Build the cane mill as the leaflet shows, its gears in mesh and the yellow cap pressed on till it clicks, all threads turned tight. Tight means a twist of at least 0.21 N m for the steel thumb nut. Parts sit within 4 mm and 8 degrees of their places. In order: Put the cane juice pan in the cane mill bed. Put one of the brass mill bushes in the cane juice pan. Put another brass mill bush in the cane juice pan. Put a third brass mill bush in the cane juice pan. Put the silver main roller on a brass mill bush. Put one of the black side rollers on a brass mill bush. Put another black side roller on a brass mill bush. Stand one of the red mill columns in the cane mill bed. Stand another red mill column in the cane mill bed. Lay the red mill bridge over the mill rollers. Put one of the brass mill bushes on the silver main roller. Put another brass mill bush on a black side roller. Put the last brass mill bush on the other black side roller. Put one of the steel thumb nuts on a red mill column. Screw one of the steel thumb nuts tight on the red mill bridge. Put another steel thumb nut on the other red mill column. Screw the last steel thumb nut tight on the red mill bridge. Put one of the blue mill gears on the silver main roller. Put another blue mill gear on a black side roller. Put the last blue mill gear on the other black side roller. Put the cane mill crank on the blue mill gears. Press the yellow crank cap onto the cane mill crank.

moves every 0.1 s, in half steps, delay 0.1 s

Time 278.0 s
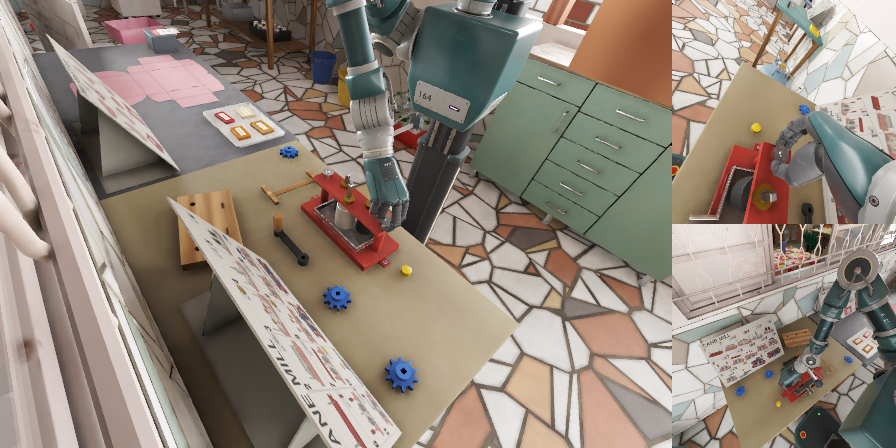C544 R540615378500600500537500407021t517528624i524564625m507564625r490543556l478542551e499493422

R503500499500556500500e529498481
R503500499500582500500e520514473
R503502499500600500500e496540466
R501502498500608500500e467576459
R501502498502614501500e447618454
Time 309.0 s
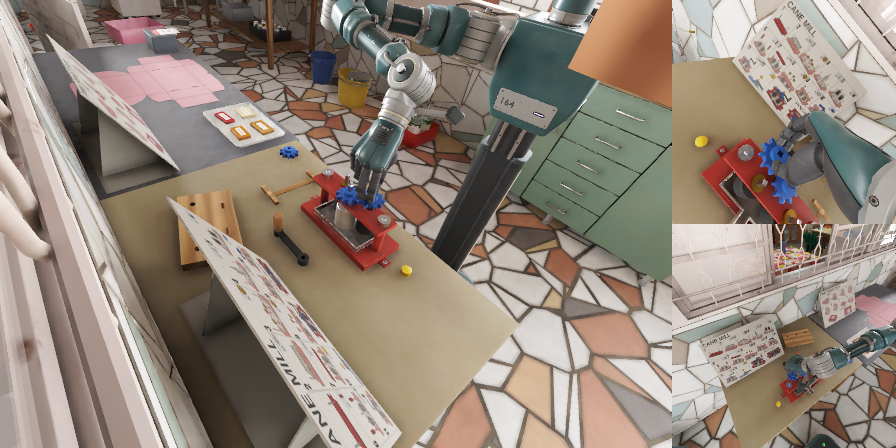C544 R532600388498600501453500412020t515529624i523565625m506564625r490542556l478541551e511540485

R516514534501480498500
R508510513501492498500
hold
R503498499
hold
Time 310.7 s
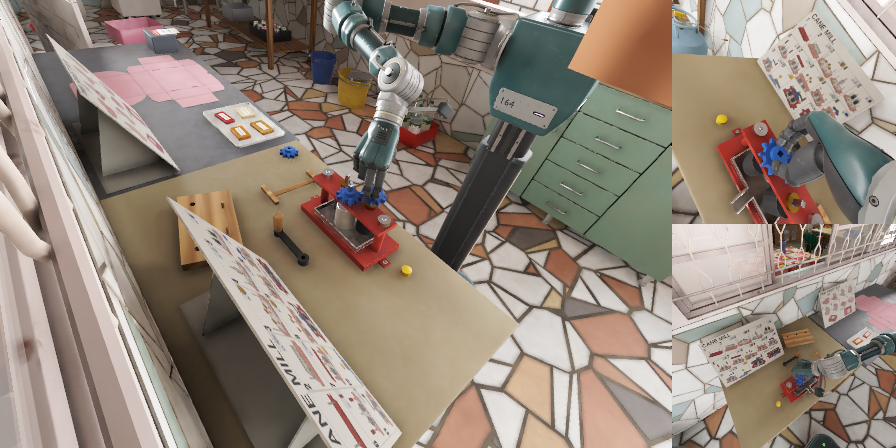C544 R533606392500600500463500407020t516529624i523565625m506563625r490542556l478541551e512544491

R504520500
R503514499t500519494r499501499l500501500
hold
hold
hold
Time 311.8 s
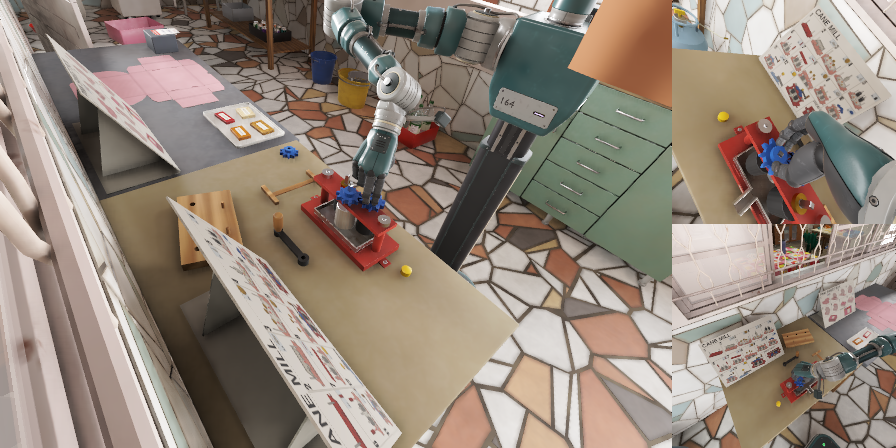C544 R533610392500600500463500407024t515526624i524566625m506565625r490543556l478542551e511546491

Rt500499500i500503500m500503500
R503496499t500498500i500503500m500503500
R502470501t500492500i500509500m500511500r500498504l501498502e502484508
R498442506500498500500t500491500i500509500m500512500r500499503l500499503e504470519
R483428534500492500500m500508500r500498507l501498505
R464436563500484500500r500500504l500499503
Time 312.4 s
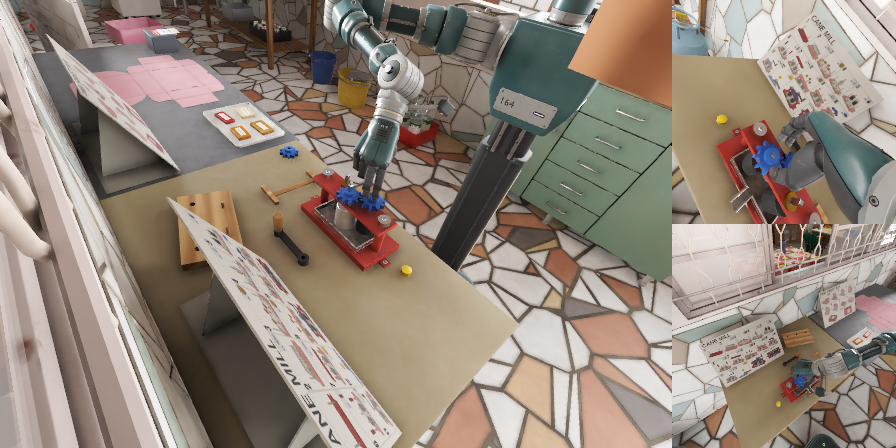C544 R532601395500600501465500406044t515518624i524576625m506577625r490542560l478541554e513541496

R446472587500478500500r500500504
R437508597500474500500r500500502l500500502
R435534601500472500500r500500502
R436542599500472500500r500500502
R439544598502474501500l501500502
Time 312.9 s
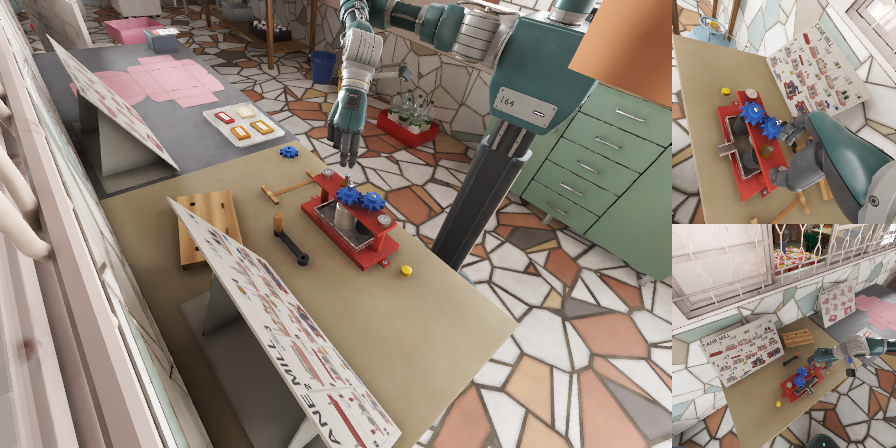C544 R516603420501600500487500401045t515517624i524577625m506577625r490541565l478540558e525546525

R436544599502474501500r500499501
R436544599501472503500
R436542599501472503500r500499501l500499501e537512538
R438542600502474501500e529512526
R438542600500474500500e518510516
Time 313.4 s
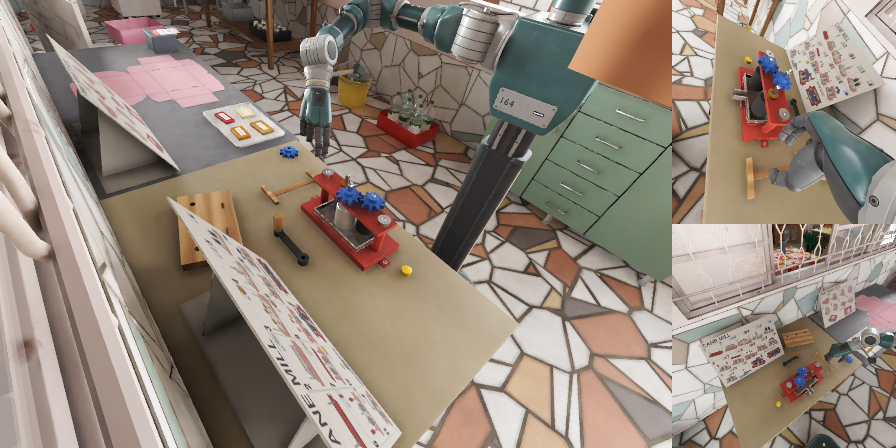C544 R499614446500600501510501401045t515517624i524577625m506577625r490540566l478539560e536549537

R438544600500472500500
R438544600501472503500
R437544597501472503500
R440546592502474501500
R454548570502480501500
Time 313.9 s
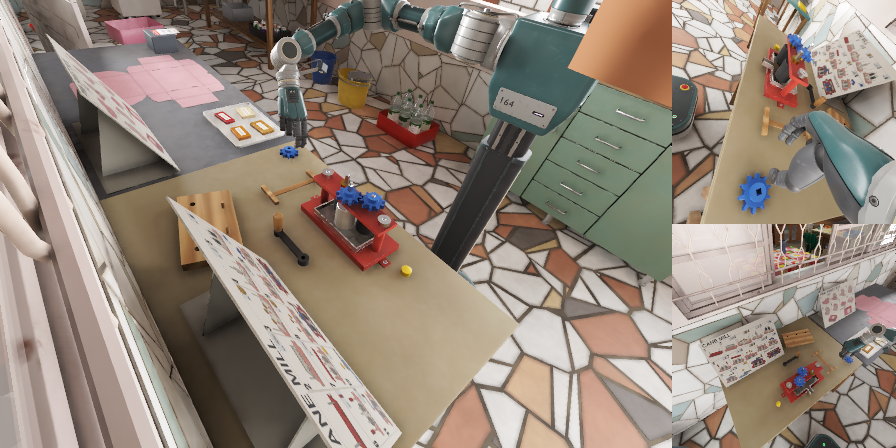C544 R483626472500600500533500406045t515517624i524577625m506577625r490540566l478539560e534549536

R472544546502488501500
R488528523502494501500
hold
hold
hold
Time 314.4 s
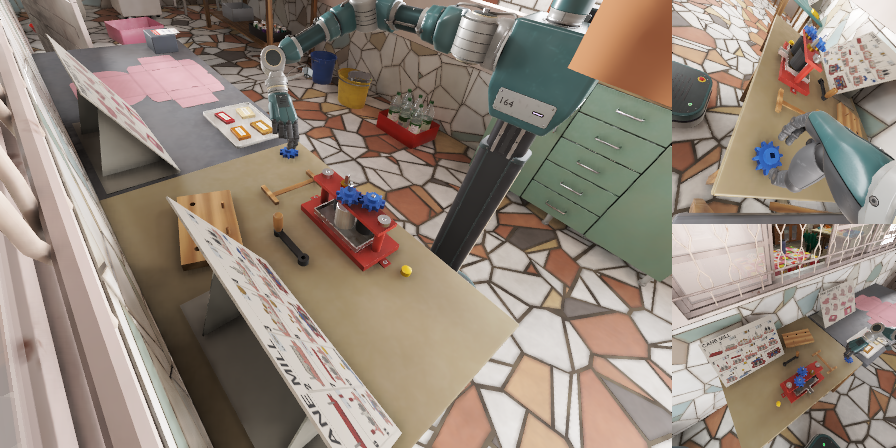C544 R478632478500600501539500408045t515517624i524577625m506577625r490540566l478539560e531549532

hold
hold
hold
R506496499
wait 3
R503512499t500505500i500496500m500495500
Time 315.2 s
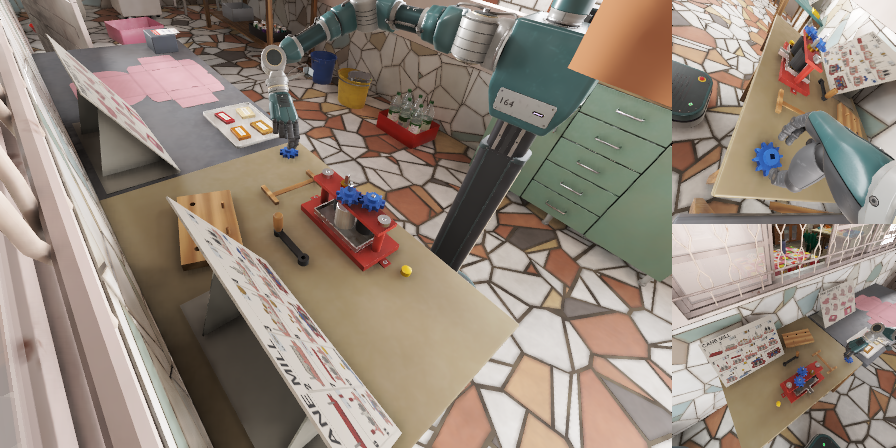C544 R479632478500600501539501408045t515517624i524577625m506577625r490540566l478539560e531549533

R504526500
R504532500t500505500i500496500m500495500
R504526500t500504500i500496500m500495500
R504514500t500504500i500496500m500495500
R504504500t500504500i500496500m500495500
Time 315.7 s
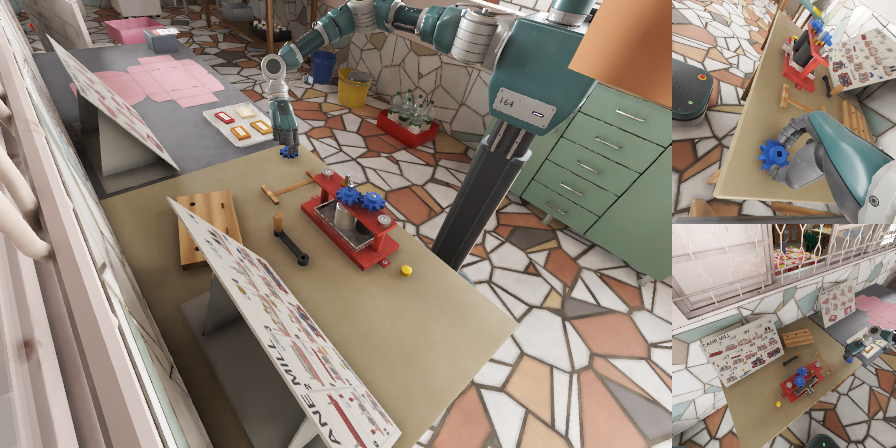C544 R479639478500600501539501408031t515524624i524570625m506569625r490540566l478539560e529550530

Rt500504500i500496500m500495500
Rt500504500i500496500m500495500
Rt500504500i500496500m500495500
Rt500499500i500496500m500499500
Ri500496501
Rt500507499i500499500m500497499r500500499
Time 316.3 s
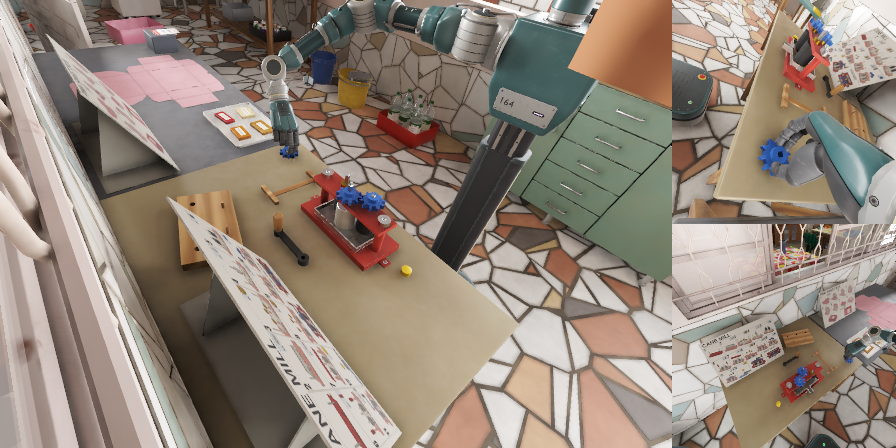C544 R479639478500600501539501408024t515526625i524565625m506564626r490540566l478539560e529550530

Rt501515496i499495498m500493497r500500497l501501498
Rt502523493i498492496m499490496
Rt502522493i498490497m499489496r500500497l501501497
Rr500500497
R503496499i499489497l501500498
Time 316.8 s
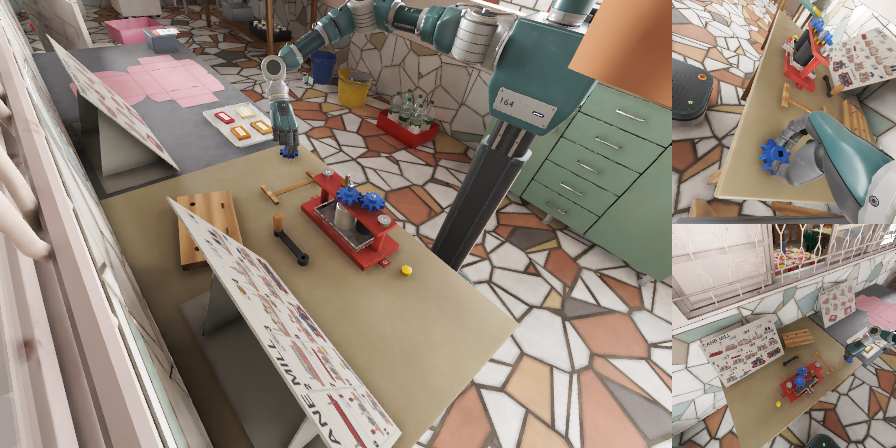C544 R479639478500600501539501408020t515529624i523564625m506564625r490540563l479540557e529550530

R503478499r500500497l500500498
R506454494500502500500i499490497l500500498
R516426479500512500500
R528408461500524500500m500489495r500501497l500501498
R543416437500540500500
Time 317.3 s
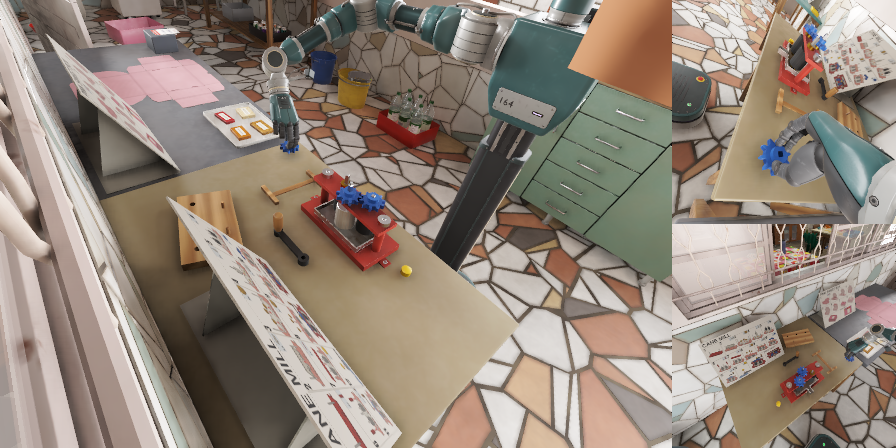C544 R480628476500600501534501406020t515529624i524564625m506563625r490540560l479540554e535549536

R553434418499552502500
R559452409499558502500r500501498l500501498e531504525
R559460409498558499500e518502516
R557466413498556499500e505500503
R553468418498552499500r500502499
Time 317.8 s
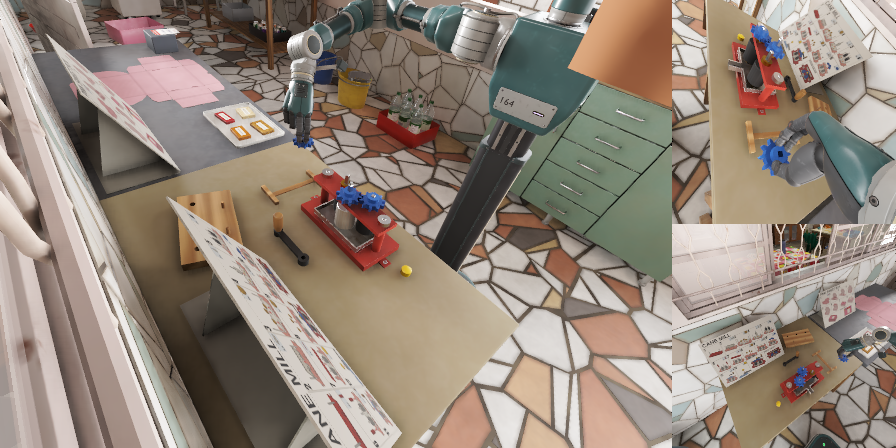C544 R493614454499600501488501401020t515529624i524564625m506563625r490542556l478542551e541549542

R551468418497552501500
R551470421500552500500
R551472421500552500500
R554468416500554500500
R556466410500558500500
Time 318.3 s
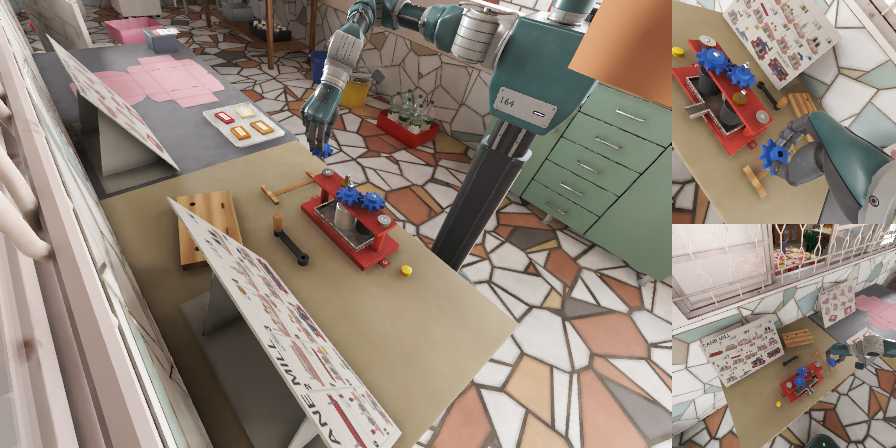C544 R506607433499600502445501417020t515529624i524564625m506563625r490543556l478542551e531548532

R558466407499560502500
R559468405499562502500
R549484424500550500500
R533504450500534500500
R516512479500518500500
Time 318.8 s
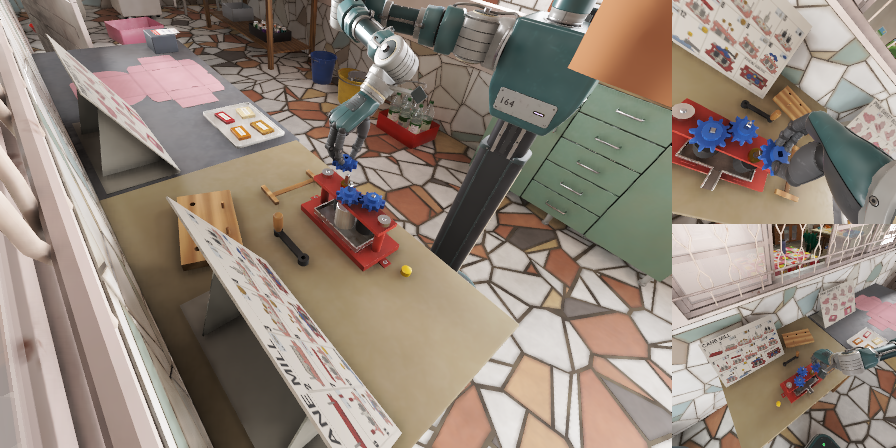C544 R519601411499600501413500451020t515529624i524564625m506563625r490543556l478542551e514546500

R509506494
R504500500
Re502486501
hold
hold
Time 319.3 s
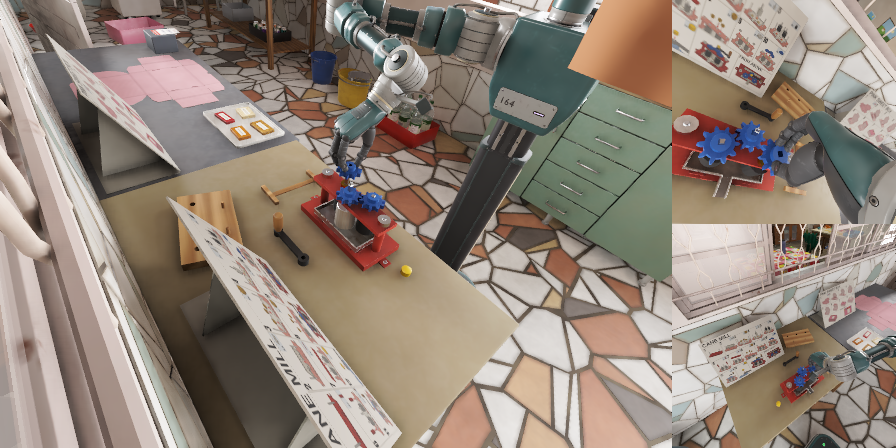C544 R520602410499600501410500456020t515529624i524564625m506563625r490543556l478542551e513544497

R502498501
R499500502499498497500
R500506500
R502510501
R503512499
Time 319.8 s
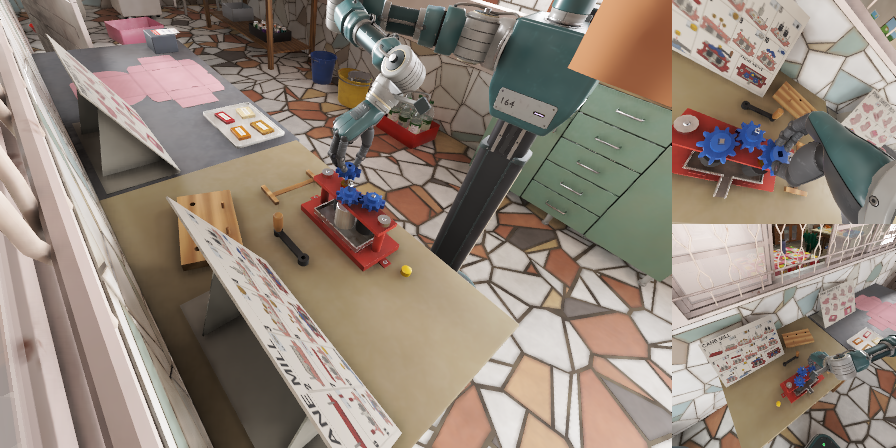C544 R520604410501600501411501455020t515529624i524564625m506563625r490543556l478542551e513545498

R503510499
R503506499
hold
hold
hold
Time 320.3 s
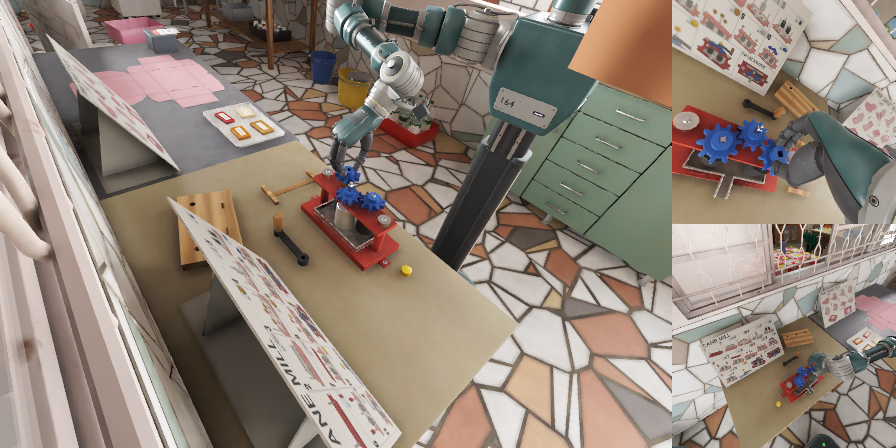C544 R519606410501600501411501455020t515529624i524564625m506563625r490543556l478542551e513546498

R503510502
R503520502
R503520502
R503514499
Rt501521493
hold
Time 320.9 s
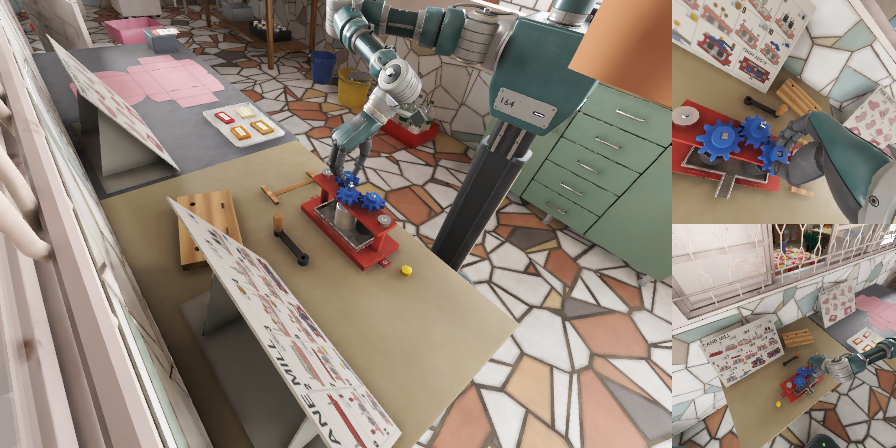C544 R519610410501600501411501455020t515529624i524564625m506563625r490543556l478542551e513547498

hold
R503500502t500511497i499495499m500494498
R503502502t501500500i500499500m500499500
R503502499t500499500i500501500m500501500
R503500499t500499500i500502500m500502500
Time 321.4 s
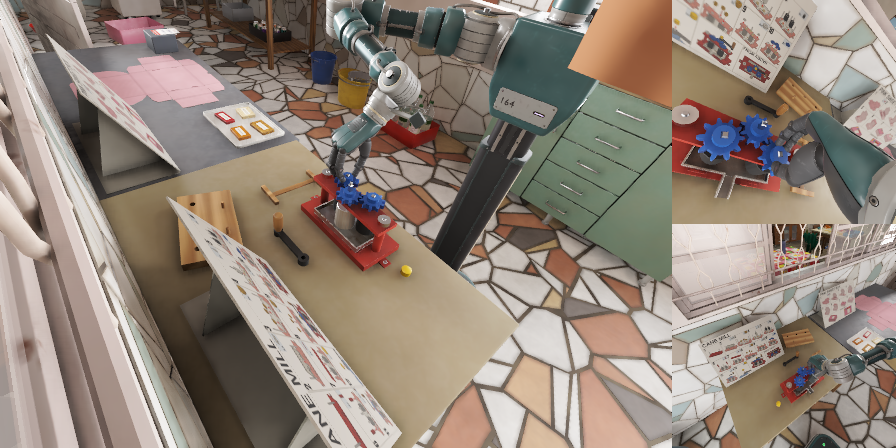C544 R519610410500600501411501455023t515526625i524565625m506564625r490543556l478542551e513548498

Rt500499500i500503500m500502500
R503496499t500498500i500503500m500503500
R501476498t500494500i500507500m500508500r500498504l501498502
R495454492499498502500t500495500l501498503
R474452467499492502500t500497500i500503500m500504500r500498507l501498506
R451470440502488501500
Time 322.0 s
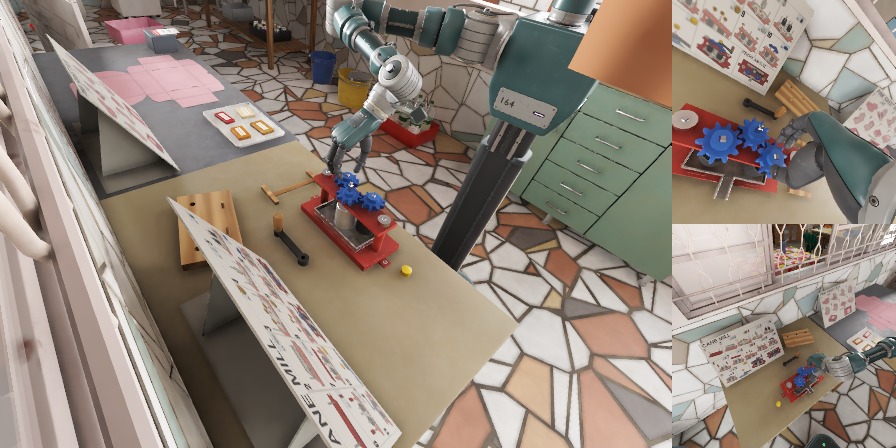C544 R518604409500600501411500454036t515521625i524572625m506572625r490541559l479540553e513546497

R437502424502486501500r500500502l500499503e489496457
R434530422500484500500r500500502l500500502e492500450
R434546426499484502500r500500502l500500502
R435550427497486501500
R443560434497488501500r500500502
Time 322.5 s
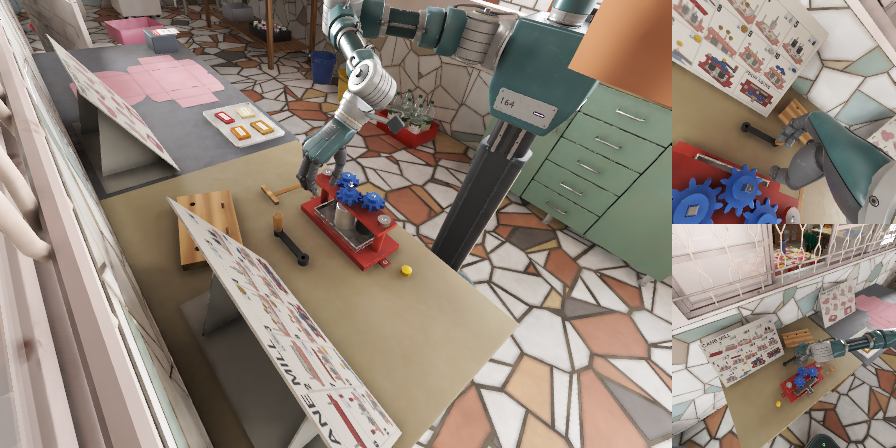C544 R501609389500600502418501443036t515521625i524572625m506572625r490541564l479539559e511547483

R452574445499490502500
R466586461499492502500
R480590475499494502500e503536466
R490580489e504532476
R498564496e504530486
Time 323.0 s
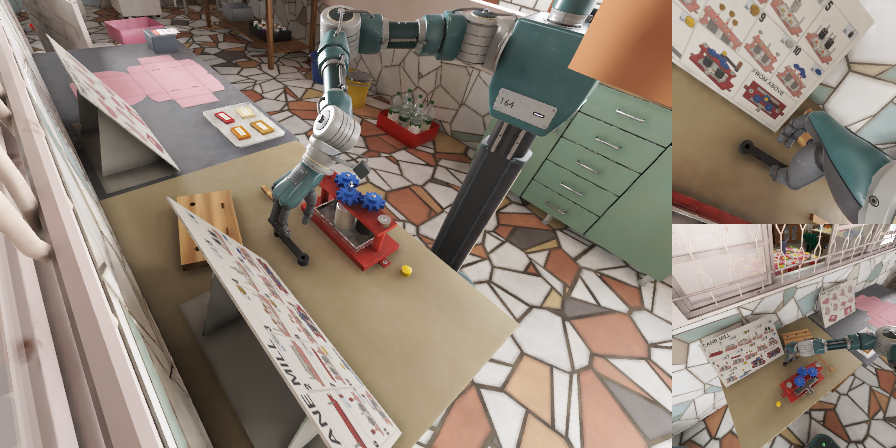C544 R491629378500600502423501437036t515521625i524572625m506572625r490541566l479539559e511555473

R503538499e503518492
R503514502499500502500
hold
hold
R504510498t500504500i500497500m500497500
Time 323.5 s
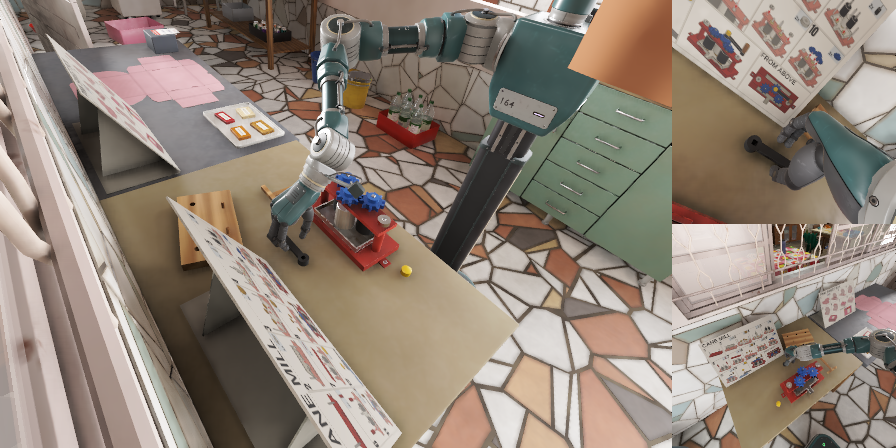C544 R490636378500600501423500436036t515521625i524572625m506572625r490541566l479539559e511558472

R504520498t500506500i500495500m500495500
R504526498500502500500i500495500m500495500
R501520498t500505500i500495500m500495500
R503512499t500505500i500495500m500495500
Rt500505500i500495500m500495500
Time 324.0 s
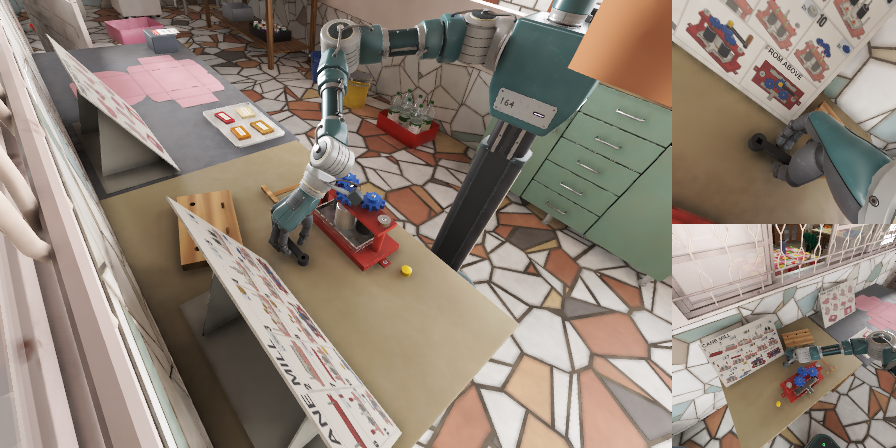C544 R490641378500600501422500437023t515528625i524566625m506566625r490541566l479539559e512560470

Rt500505500i500495500m500495500
R502498501t500505500i500495500m500495500
Rt500505500i500494500m500495500
Rt500506498i499497499m500497499
Rt501518494i498492497m499493496r500500498l500500498
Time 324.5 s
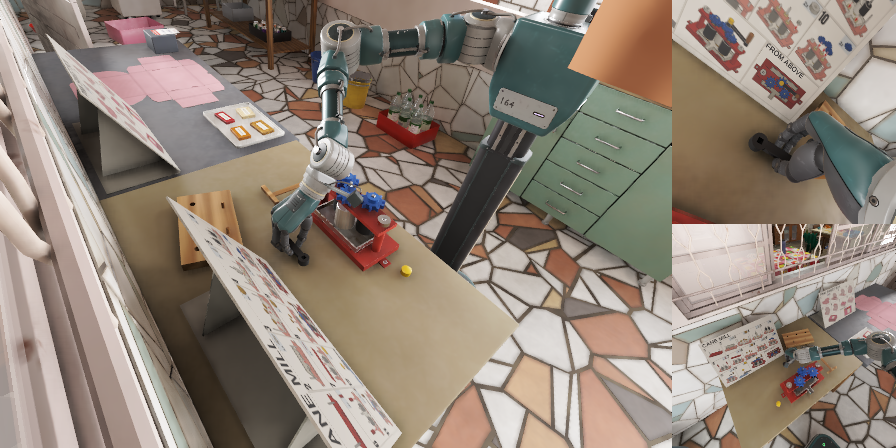C544 R490641378500600501422500437013t515532625i524559626m506560626r490541566l479539559e512560470

Rt503529487i497487494m499488493r500500497l501500497
Rt504531486i497485494m499486493
Ri497484494m499485493r500500497l501501497
Rr500500497
Rl500500498
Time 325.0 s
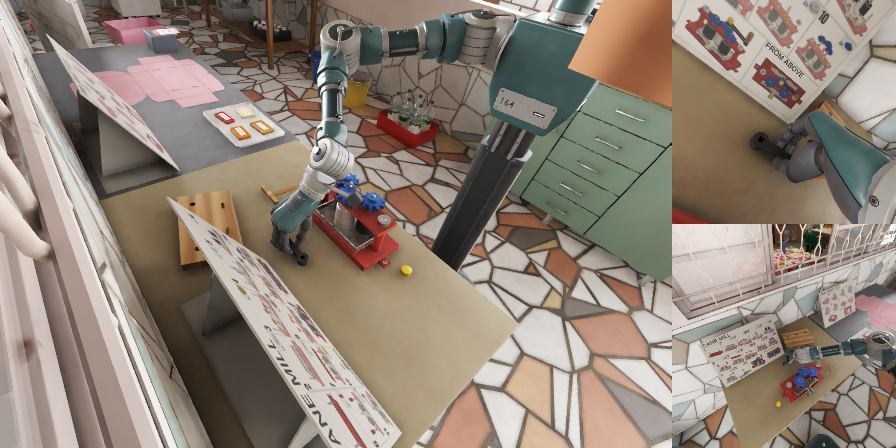C544 R490641378500600501422500437010t515535624i523560626m505560625r491541561l479540555e512560470

Rt503529487i498483493r499500497l500500498
hold
R503496499
R503480499r500501498l500501498
R503462499
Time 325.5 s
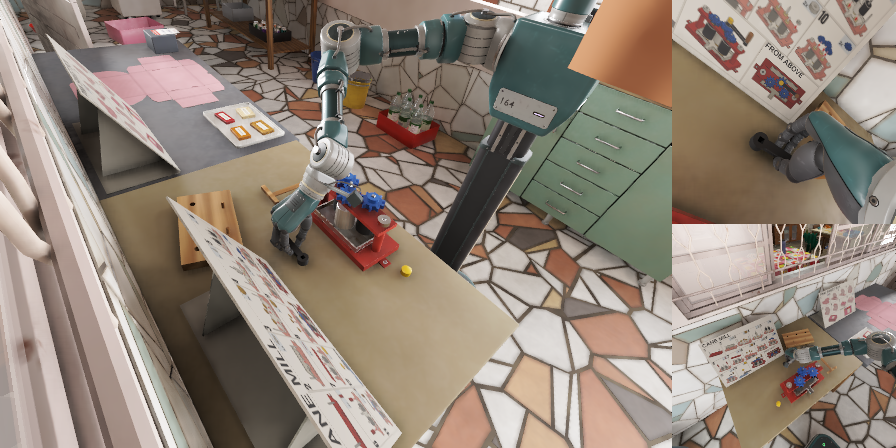C544 R490640378500600501422500437010t515535624i524559625m505560625r490541558l479540553e511560471

R504438500
R506422502r500501499l500501499
R512404508e495452523
R519396519
R533398533501498503500r500501499
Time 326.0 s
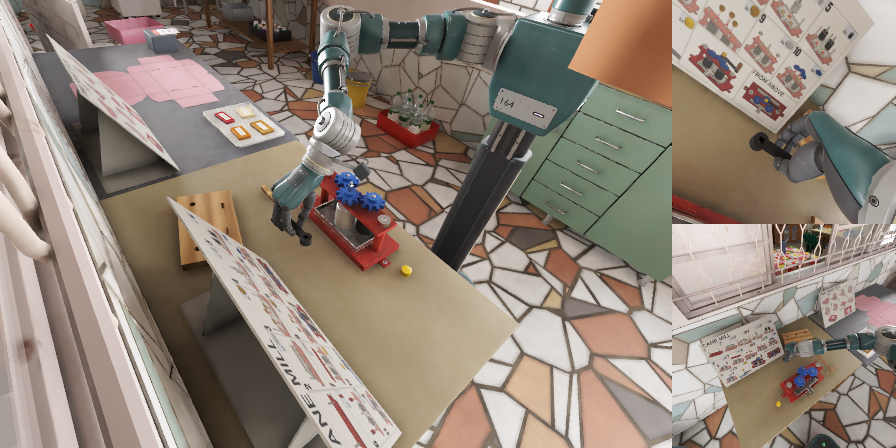C544 R492620379499600501422500437010t515535624i524559625m505560625r490542557l478542551e510550476

R547410549502500504500
R559426564503500502500
R566438571503500502500e507474562
R569446573505500503500e510476559
R568454572505500503500e511484557
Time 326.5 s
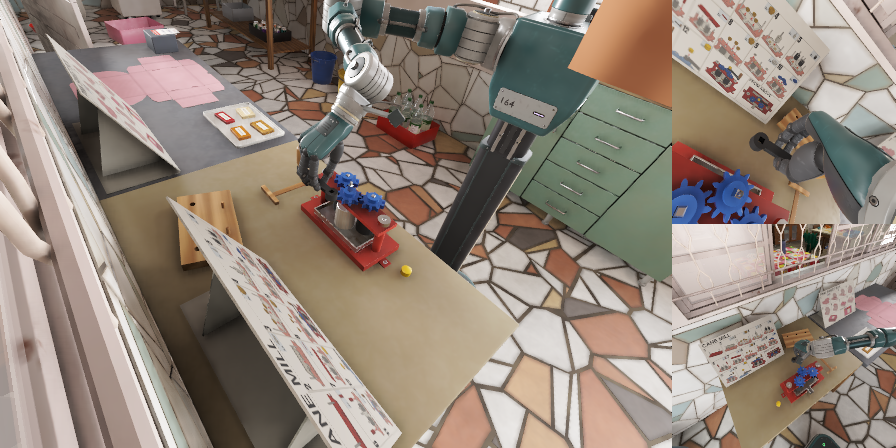C544 R506600395496600502422498437010t515535624i524559625m505560625r490543556l478542551e512543492

R553478558e510496547
R535500537502500501500
R520510517
hold
hold
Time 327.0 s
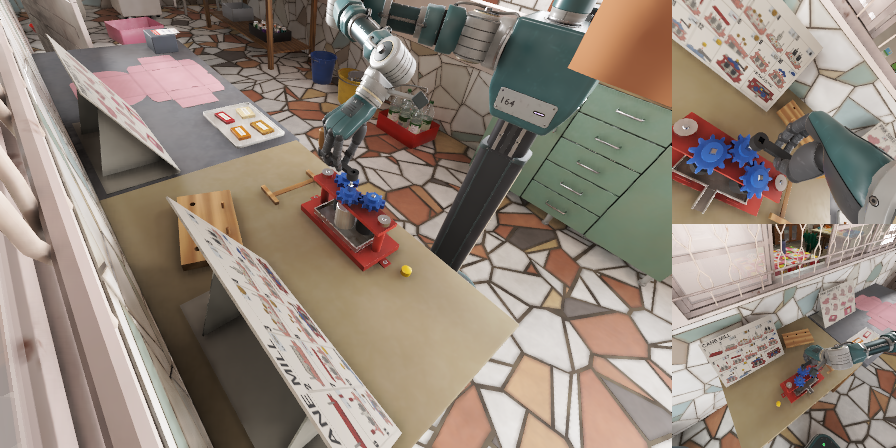C544 R514599404495600503422498437010t515535624i524559625m505560625r490543556l478542551e513543498

hold
R503502502500502500500
R505508503500504500500
R505518503
R504524500500502500500
R503524499
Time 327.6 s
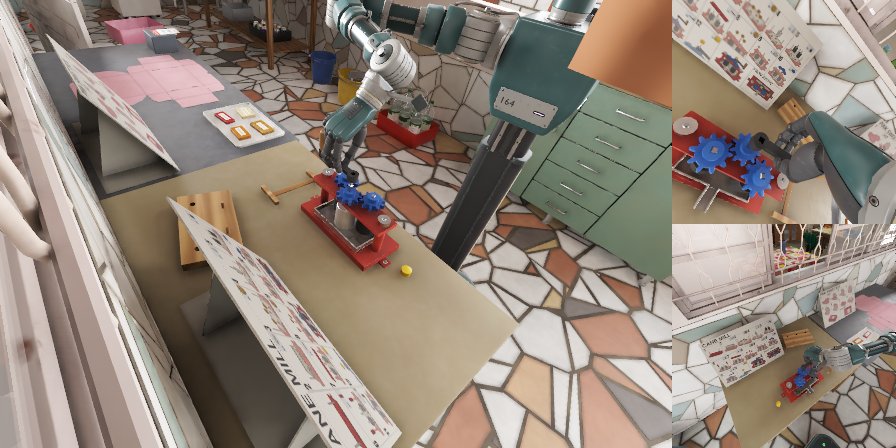C544 R514601404495600503421498438010t515535624i524559625m505560625r490543556l478542551e513544498

R503516499
hold
R504502500
hold
hold
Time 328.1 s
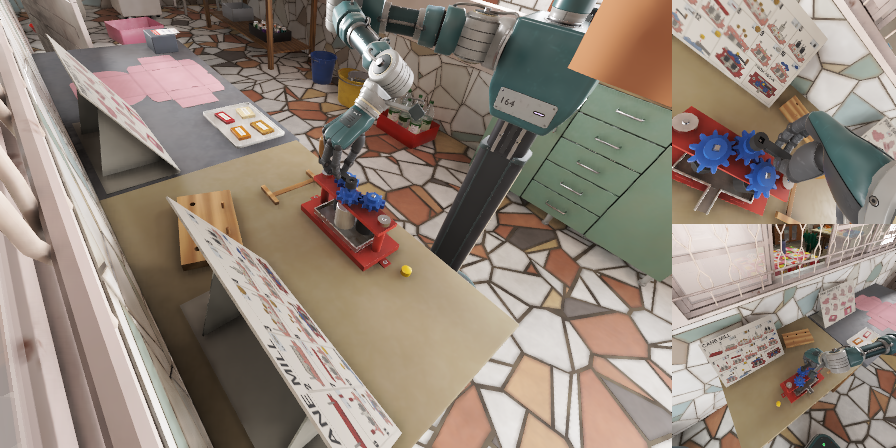C544 R514604404496600503421498439010t515535624i524559625m505560625r490543556l478542551e513545498

R503498499
R503500499
R503506499
R504514500
R503512499i496483493m501484492
hold
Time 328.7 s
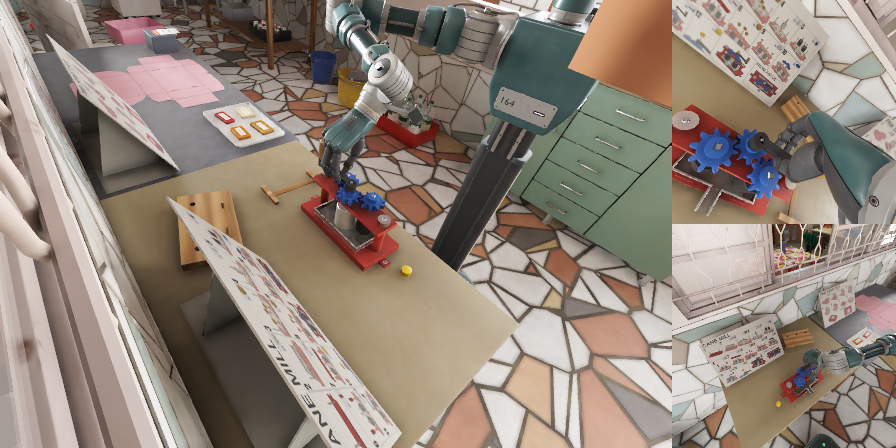C544 R514607404496600503421499439010t515535624i524559625m505560625r490543556l478542551e513546497

hold
R503498502
Rt502522491i498487495m498489495
R502500501t500508498i500495499m499496499
R503502499t500499500i500501500m500501500
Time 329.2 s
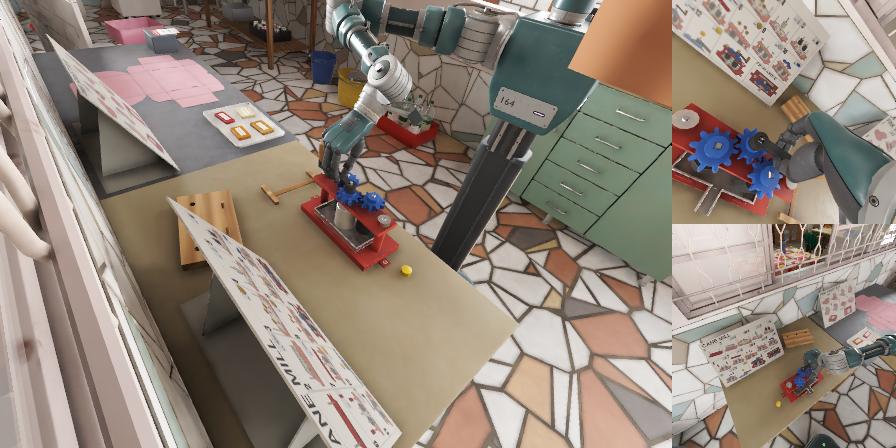C544 R514607404496600503421498439011t515534624i523560626m507560626r490543556l478542551e513546497

Rt500499500i500501500m501501500
Rt500499499i499502499m501502499
Rt500498500i500502500m500502500
Rt500495500i500506500m500505500r500499501l500499501
R503492499t500495500m499505500r500497503
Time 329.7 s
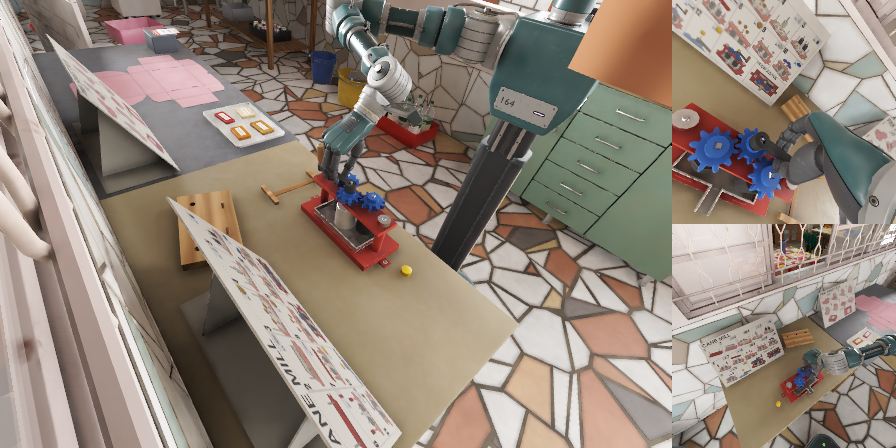C544 R514607404496600503421499439018t515530624i523564626m508564626r490542556l478541551e513546497

R503486499i500503500r500498506l501498505
Ri501501500r500499504l501499504
Rm499500500r500500503
Rr500500502l500500502
Rr500500502
R506494499t500497501i500503500m500503500r500500502l500500502
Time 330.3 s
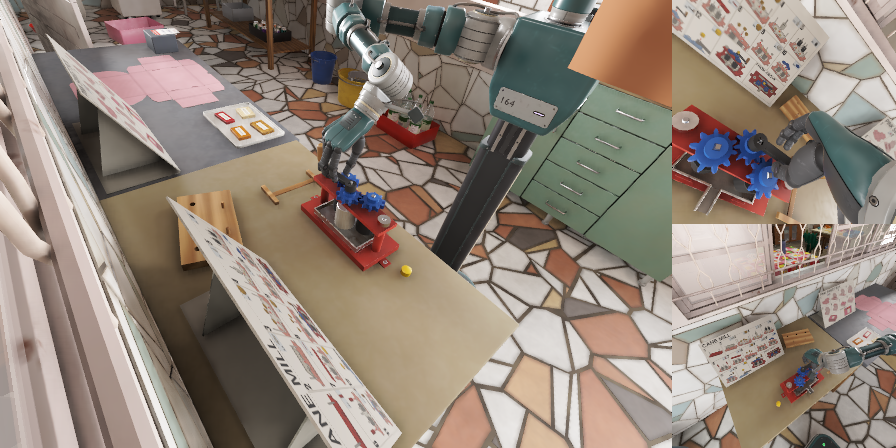C544 R514606404496600503421499439025t514527624i524567626m506567626r490540563l478540556e513546497

R512476493t501492501i500507500m500507500r500500502l500500502
R524458482498500499500t501493500r500500502
R552464457r500500502l500500502e489480447
R579486437499500497500e487482406
R593506422
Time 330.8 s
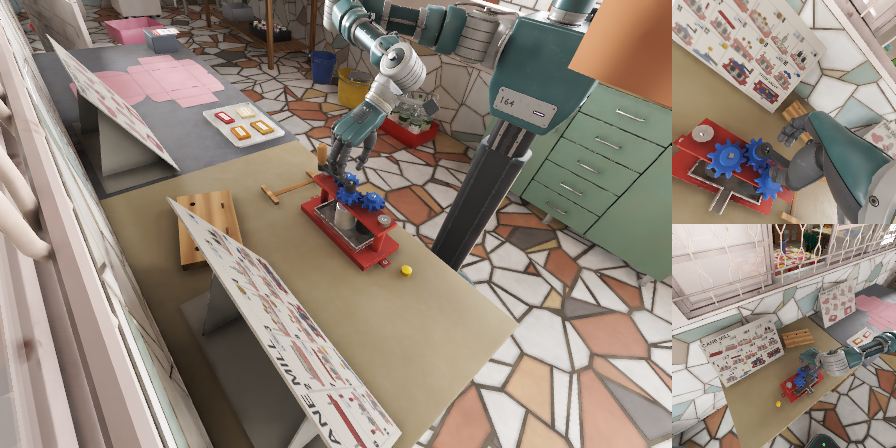C544 R524600396497600502421499439039t515519624i524574626m506574626r490540566l478539559e511542486

R592514421
R593518422498500499500
R591520426498500496500e517510382
R590528427e525514385
R581540433e531524394
